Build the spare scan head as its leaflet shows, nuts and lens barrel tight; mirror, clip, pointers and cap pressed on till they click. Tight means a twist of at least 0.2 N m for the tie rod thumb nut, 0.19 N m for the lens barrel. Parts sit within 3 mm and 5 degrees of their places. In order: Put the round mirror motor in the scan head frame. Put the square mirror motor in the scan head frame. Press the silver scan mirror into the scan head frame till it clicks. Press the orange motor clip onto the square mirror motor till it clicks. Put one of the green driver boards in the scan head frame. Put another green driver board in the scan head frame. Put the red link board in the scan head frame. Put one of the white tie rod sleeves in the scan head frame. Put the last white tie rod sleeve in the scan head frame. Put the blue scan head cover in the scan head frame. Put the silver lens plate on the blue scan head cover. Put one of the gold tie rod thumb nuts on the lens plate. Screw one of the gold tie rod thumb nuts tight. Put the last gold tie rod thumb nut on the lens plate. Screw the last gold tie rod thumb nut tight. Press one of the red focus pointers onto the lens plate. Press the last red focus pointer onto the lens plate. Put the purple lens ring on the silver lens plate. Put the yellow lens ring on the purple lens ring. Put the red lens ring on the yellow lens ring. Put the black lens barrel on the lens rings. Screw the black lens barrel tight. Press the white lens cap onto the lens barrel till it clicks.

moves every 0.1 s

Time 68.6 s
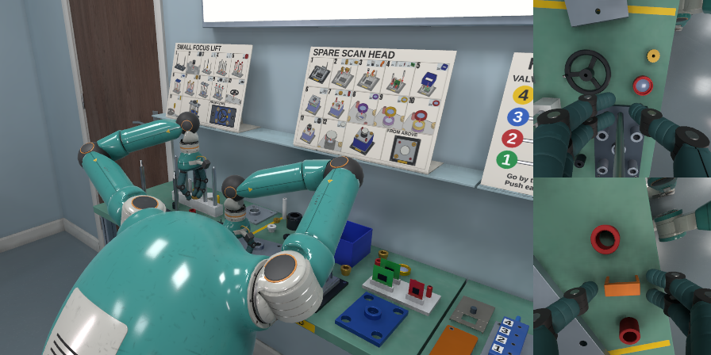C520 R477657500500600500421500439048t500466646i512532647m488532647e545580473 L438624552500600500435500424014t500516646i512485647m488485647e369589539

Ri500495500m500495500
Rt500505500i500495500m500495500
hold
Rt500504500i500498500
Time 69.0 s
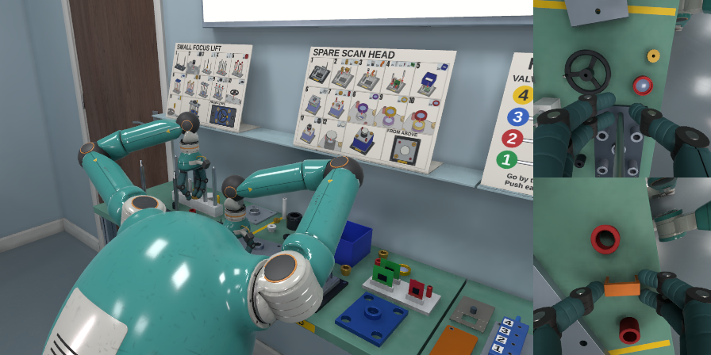C520 R477657500500600500421500439034t500473645i512524647m488524647e545580473 L438624552500600500435500424014t500516646i512485647m488485647e369589539

Ri500498500
Rt500505499i500496499m500496499
Ri500495499m500495499
Rt500506498i500494498m500494498
Rm500494499
Ri500495499m500495499
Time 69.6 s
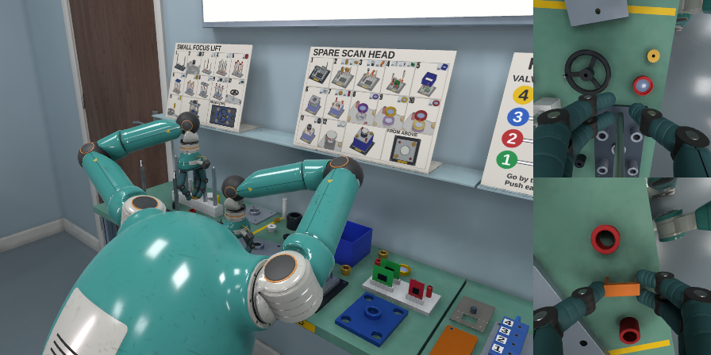C520 R477657500500600500421500439031t500475645i512522646m488523646e545580473 L438624552500600500435500424014t500516646i512485647m488485647e369589539

hold
R502496500500499500500t500506499
R505490499499498499500
R512482498498494498500
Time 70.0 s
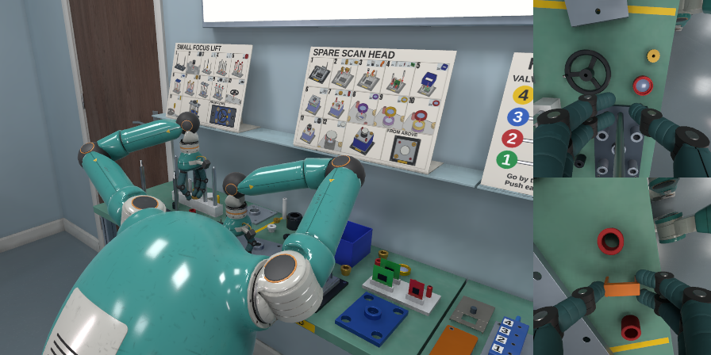C520 R479654499500600499422500437031t500475645i512522646m488523646e545579472 L438624552500600500435500424014t500516646i512485647m488485647e369589539

R522476496497488497500
R532470494496484496500i500496499
R538465493495482495500t500505499m500496499
R542464493496488495500i500497499e522484474
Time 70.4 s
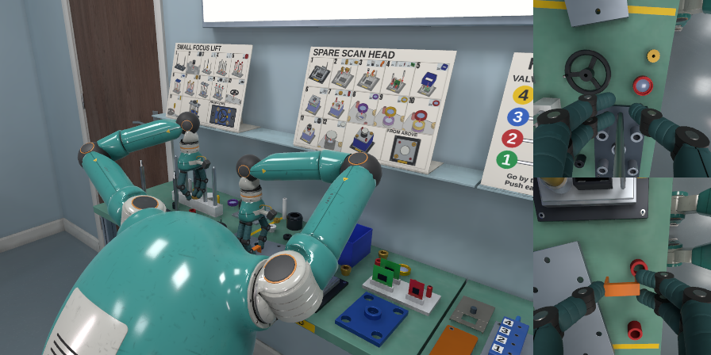C520 R493641497507600494439499421031t500474645i512522646m488523646e553575465 L438624552500600500435500424014t500516646i512485647m488485647e369589539

R546466493498501497500t500504499m500497499
R549471490500511500500
R551477486502515502500
R551484480504510504500
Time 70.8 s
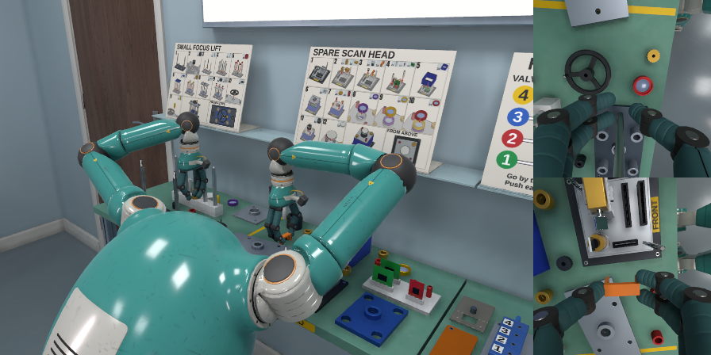C520 R514629491505600495428500430031t500474645i512522646m488523646e566571448 L438624552500600500435500424014t500516646i512485647m488485647e369589539

R549490473505501505500
R544495471504494504500
R537498474503493503500e523510450
R527504482502494503500
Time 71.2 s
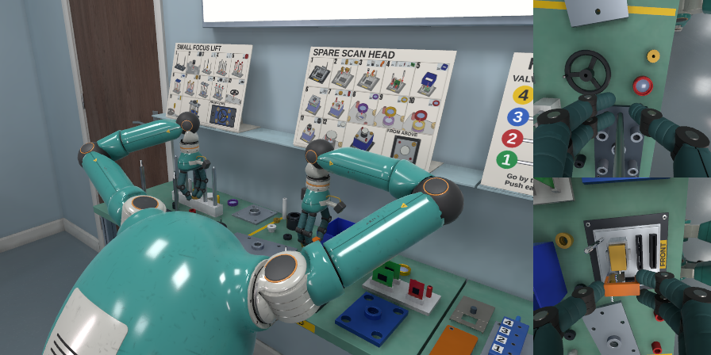C520 R531628480498600502433500426031t500474645i512522646m488523646e580575425 L438624552500600500435500424014t500516646i512485647m488485647e369589539

R515512490501496502500
R507514496
R503508499
hold
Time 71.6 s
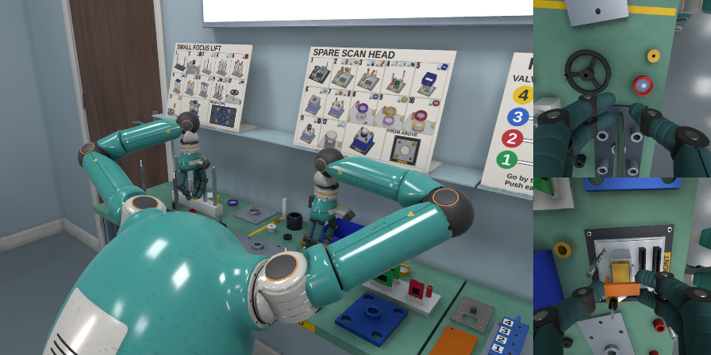C520 R534632478497600502435500424031t500474645i512522646m488523646e583579419 L438624552500600500435500424014t500516646i512485647m488485647e369589539

hold
hold
R500502500
R501504500501499501500
R501505500
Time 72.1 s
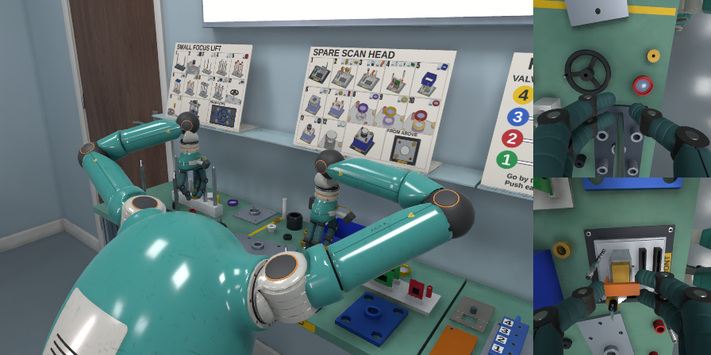C520 R534633478496600503436500424031t500474645i512522646m488523646e583579418 L438624552500600500435500424014t500516646i512485647m488485647e369589539

R500505500
R500506500
R500506500
R500505500
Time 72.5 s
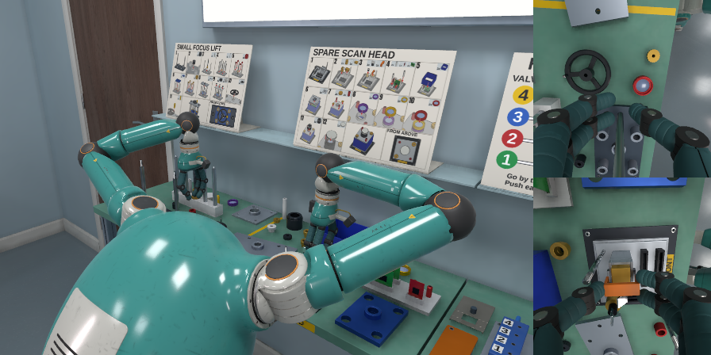C520 R534635478496600503436500423031t500474645i512522646m488523646e583580418 L438624552500600500435500424014t500516646i512485647m488485647e369589539

R500505500
R500505500
R500505500
R500505501
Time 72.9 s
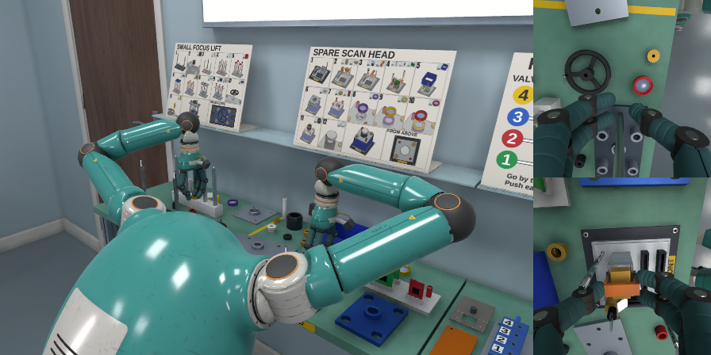C520 R534637478496600503436500423031t500475645i512522646m488523646e584581418 L438624552500600500435500424014t500516646i512485647m488485647e369589539

R500505500
R500504500t500505498m500496499
Ri500496499
Rt500506498m500495499
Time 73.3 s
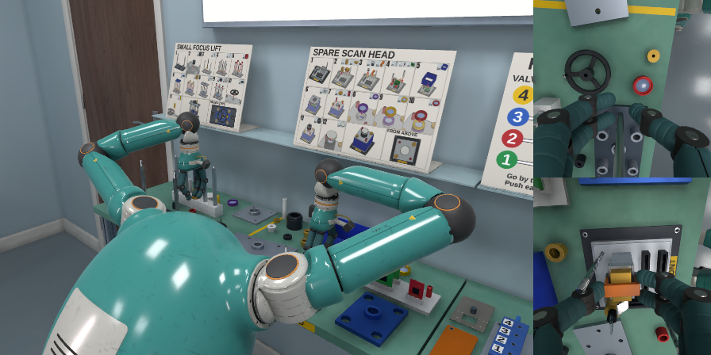C520 R534638478496600503436500423031t500475645i512522646m488523646e584582419 L438624552500600500435500424014t500516646i512485647m488485647e369589539

hold
R500501500t500507498i500494499m500494499
R500502500t500508498m500493499
R500503500
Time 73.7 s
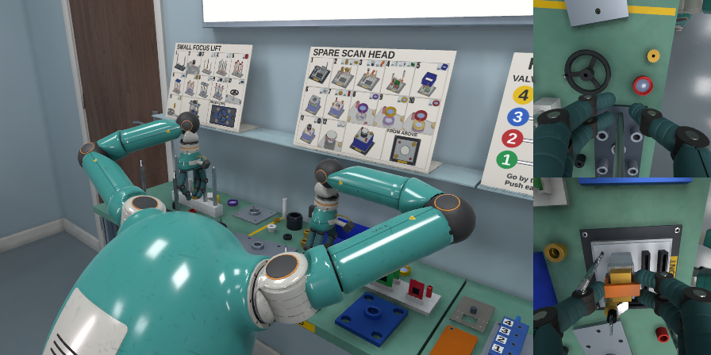C520 R534639478496600503436500423030t500475645i512522646m488522647e584582419 L438624552500600500435500424014t500516646i512485647m488485647e369589539

R501503500m500493498
R501504499m500494498
R501505499
hold
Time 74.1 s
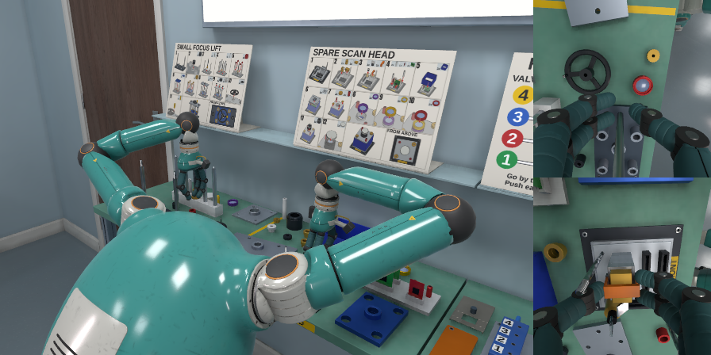C520 R534639478496600503436500423029t500475645i512521646m488522646e584582419 L438624552500600500435500424014t500516646i512485647m488485647e369589539

R501503499
R500500499
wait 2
R501500499i500496499m500495499
Rt500503500i500499500m500498500
Rt500499500i500501500m500501500
Rt500498500i500502500m500502500
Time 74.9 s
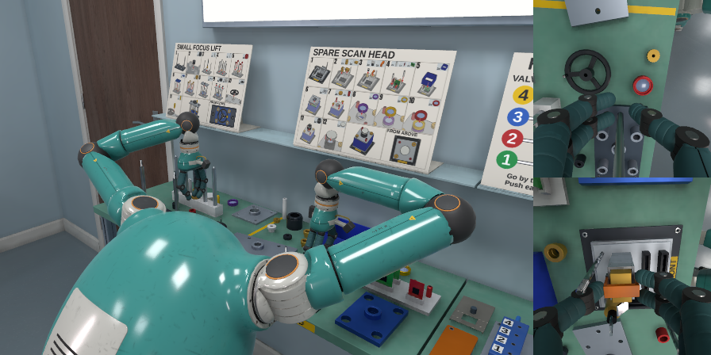C520 R534639478496600503436500423032t500473645i512522647m488524646e584582419 L438624552500600500435500424014t500516646i512485647m488485647e369589539

Rt500497500i500503500m500503500
Rt500497500i500504500m500503500
Ri500503500
Rt500499500i500505500m500502500
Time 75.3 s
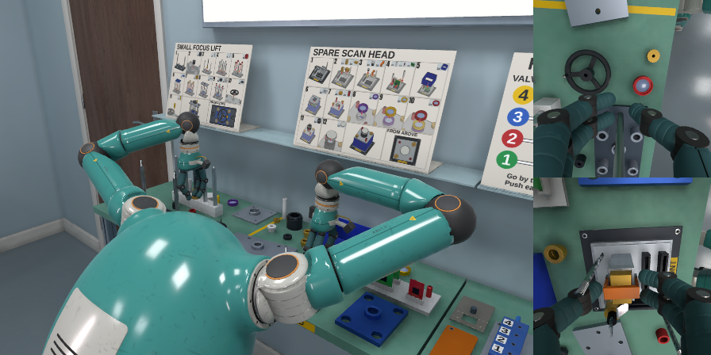C520 R535639478496600503436500423038t500470645i512525647m488527646e584582419 L438624552500600500435500424014t500516646i512485647m488485647e369589539

Rm500502500
R499491500
R499481500
R500483500m500501500
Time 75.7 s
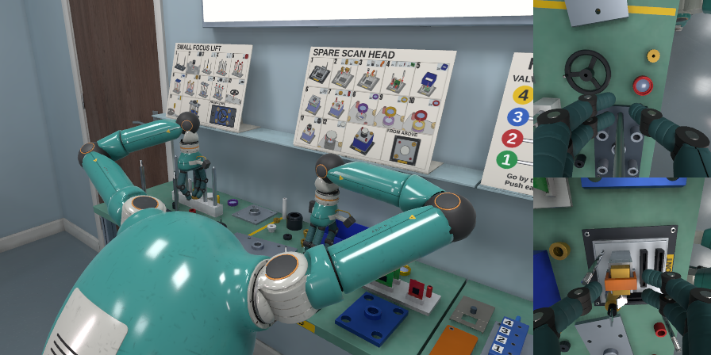C520 R534635478496600503436500423041t500470645i512529647m488528646e584581418 L438624552500600500435500424014t500516646i512485647m488485647e369589539

hold
hold
hold
R502490508500502500500t500506500i500493500m500493500
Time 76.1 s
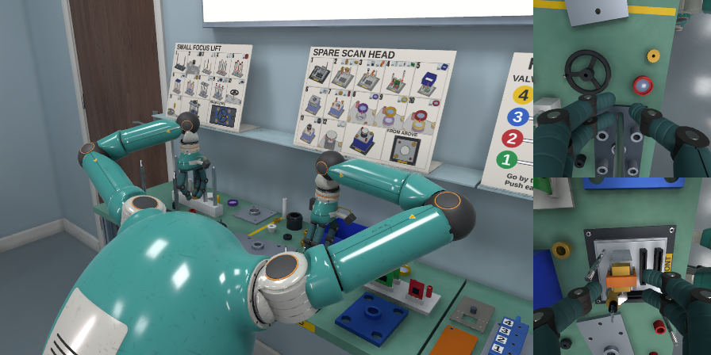C520 R535633478496600503435500424041t500470645i512529647m488529647e583580418 L438624552500600500435500424014t500516646i512485647m488485647e369589539

R506480514500504500500t500512500i500488500m500488500e494490507
R518474514498506498500t500512500i500488500m500488500
R532473509497508496500t500502500i500498500m500498500
R544480498495508495500t500505499i500496499m500496499
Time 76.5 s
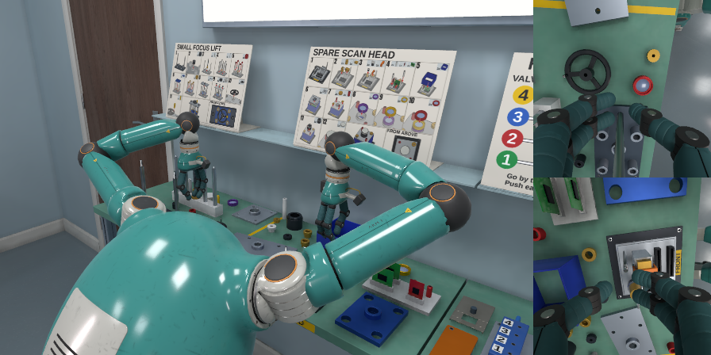C520 R545622483500600500428500430021t500480645i512519647m488519647e582577420 L438624552500600500435500424014t500516646i512485647m488485647e369589539

R550490487494506494500t500501500i500499500m500499500
R552499482495505494500t500505499i500496499m500496499
R551505483496503496500t500506498i500495499m500495499
R543520489499497499500t500500501i500499500m500499500e507512477
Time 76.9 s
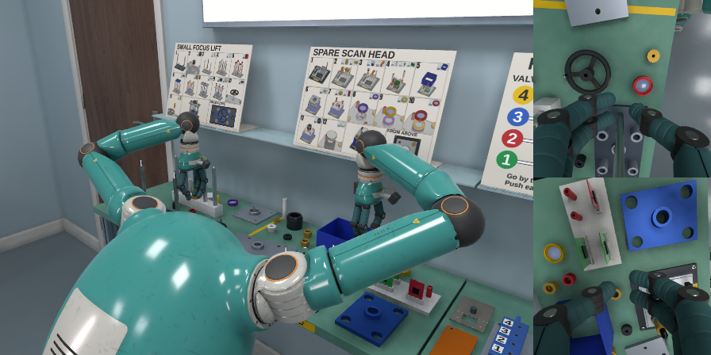C520 R564622477505600493424500435013t500485644i512515646m488515646e584580411 L438624552500600500435500424014t500516646i512485647m488485647e369589539

R532534496503491502500t500502500i500498500m500498500e507515478
R519536501505489504500t500498501i500501501m500501501e506516484
R509530503505491504500t500503499i500497500m500498500e504513489
R502517503503495502500t500499501i500500501m500500501
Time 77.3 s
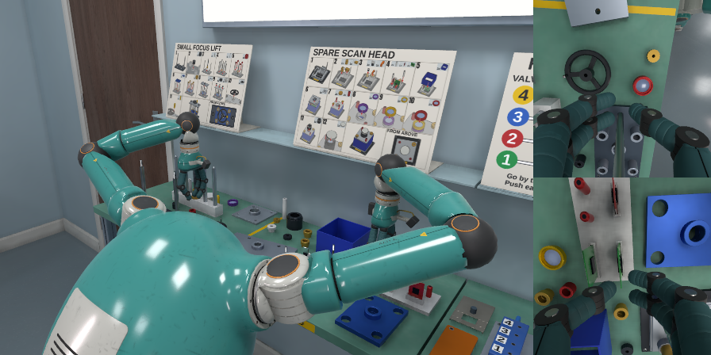C520 R574637476500600499434500425011t500486645i512514646m488514646e586586404 L438624552500600500435500424014t500516646i512485647m488485647e369589539

R500505501
Rt500498501i500501500
hold
R500501500
R499509501
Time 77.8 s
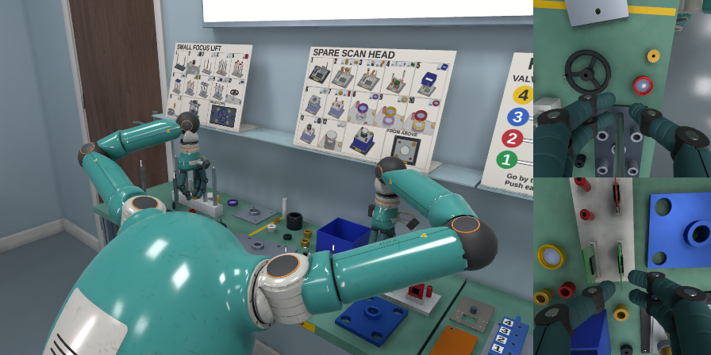C520 R573637477500600500435500424013t500484646i512514646m488514647e586586403 L438624552500600500435500424014t500516646i512485647m488485647e369589539

R499517501500499500500
R499518501
R499514501
R499508501
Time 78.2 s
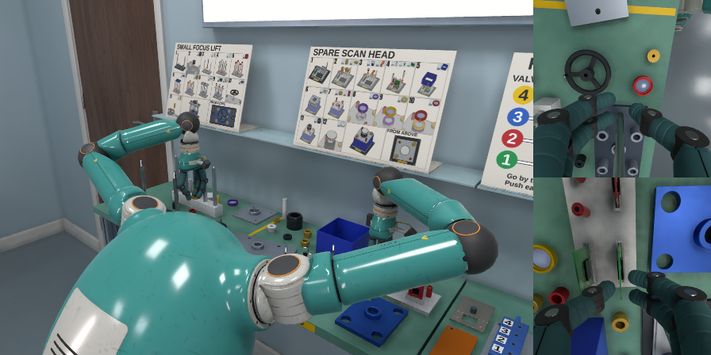C520 R573644477500600500435500424013t500484646i512514646m488514647e587588404 L438624552500600500435500424014t500516646i512485647m488485647e369589539

hold
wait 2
Rt500505500i500495500m500494500
hold
Rt500506500m500494500
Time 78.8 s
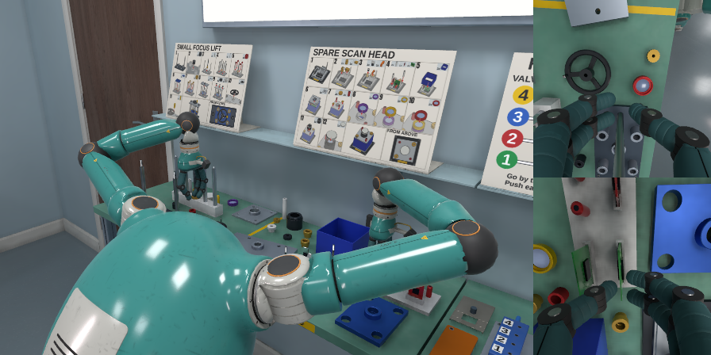C520 R573644477500600500435500424007t500487646i512511647m488511647e587589404 L438624552500600500435500424014t500516646i512485647m488485647e369589539

Rt500506500i500495500m500494499
Rt500505500i500495500m500495500
Rt500504500i500495500
Rt500503498i500499499m500497498
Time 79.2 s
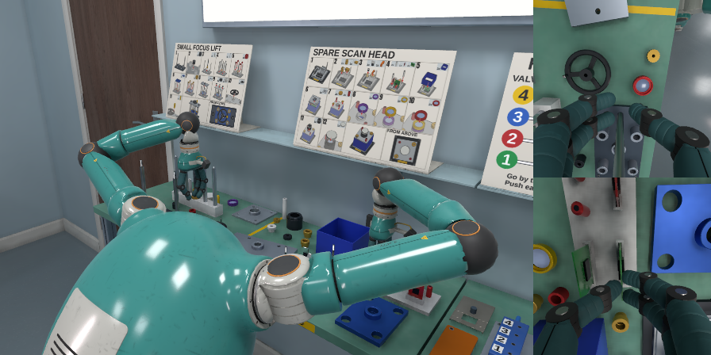C520 R573644477500600500435500424000t500491646i512507647m488507648e587589404 L438624552500600500435500424014t500516646i512485647m488485647e369589539

Rt500508495i500496497m500493496
Rt500513493i500492496m500490495
Ri500491496m500490495
hold
hold
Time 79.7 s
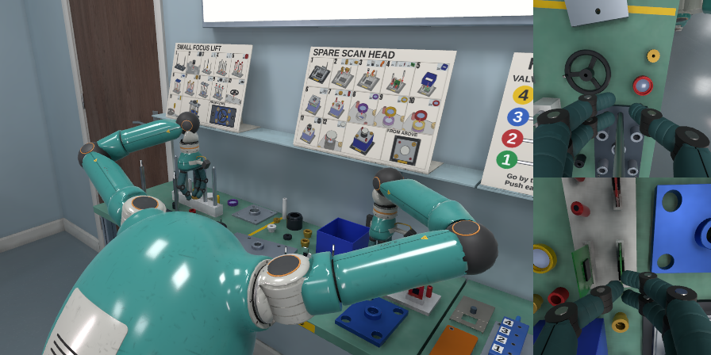C520 R573644477500600500435500424000t500493645i512507646m488506646e587589404 L438624552500600500435500424014t500516646i512485647m488485647e369589539

R500493500
R500485500
R497482499
R492483496500500501500
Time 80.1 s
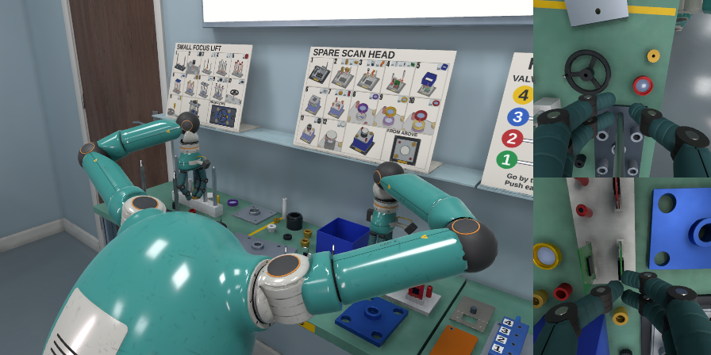C520 R573639477500600500435500424000t500493645i512507646m488506646e587587404 L438624552500600500435500424014t500516646i512485647m488485647e369589539

R482483491500499501500
R472481487501499501500
R461478483501499501500e496488492
R454476480501498501500e495486493
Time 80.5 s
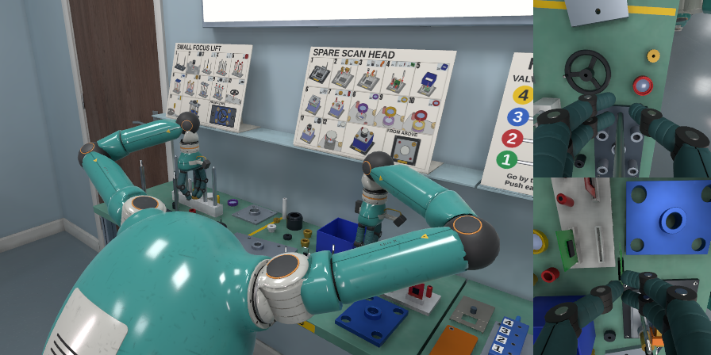C520 R561631472499600501436500423000t500493645i512507646m488506646e586584401 L438624552500600500435500424014t500516646i512485647m488485647e369589539

R448479483500499501500e495486504
R445486489498500500500e494484519
R444498501496502497500e491480540
R446509512495503496500e487481555
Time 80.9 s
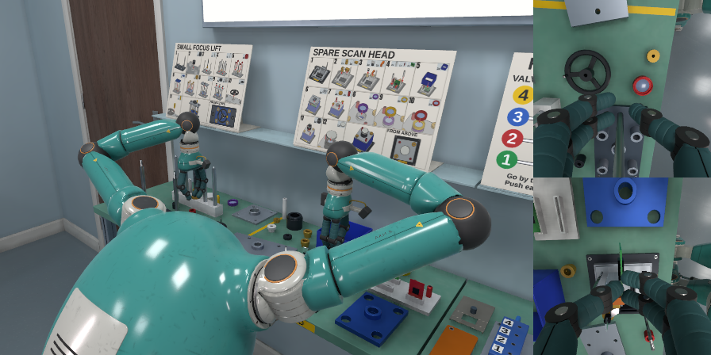C520 R538625468501600500436501423000t500493645i512507646m488506646e583577409 L438624552500600500435500424014t500516646i512485647m488485647e369589539

R455513519495502496500e484485558
R466513521496501496500
R480516516
R492519508 L500500500
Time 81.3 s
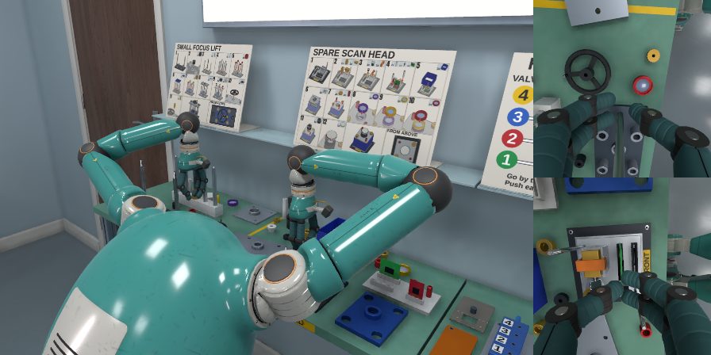C520 R524630475507600493435500424000t500493645i512507646m488506646e576572431 L438624552500600500435500424014t500516646i512485647m488485647e369589539

R498513502
R500505500
hold
hold
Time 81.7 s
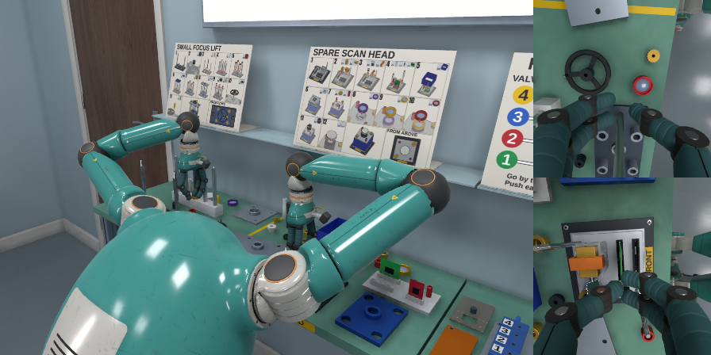C520 R523635476507600494435500424000t500493645i512507646m488506646e577574432 L438624552500600500435500424014t500516646i512485647m488485647e369589539

R498500502496499497500
R497501504492499493500
R496502506490499491500
R496502505490499492500
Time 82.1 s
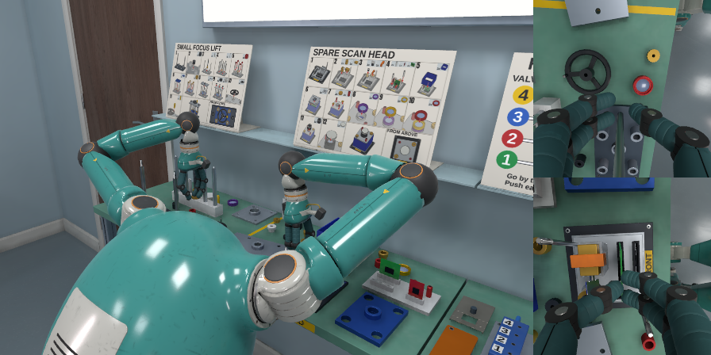C520 R522635477515598484435498424000t500493645i512507646m488506646e572573440 L438624552500600500435500424014t500516646i512485647m488485647e369589539

hold
R499500501498500498500
hold
hold
